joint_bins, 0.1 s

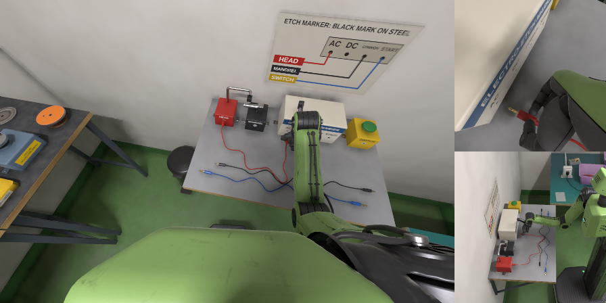R joints 17 10 96 -103 103, 527 -235 35, 29 44 -85, -11 -87 -49, 2, tips 18 34 106, 18 57 108, 7 45 64, -10 43 56. Torso joints 785. Base. Camera 116 3 672, 48 2 -87, 4 -100 0

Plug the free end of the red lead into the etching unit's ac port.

130 128 125 130 127 2 128 128 128 128 128 128 128 128 128 128 128 128 128 128 128 128
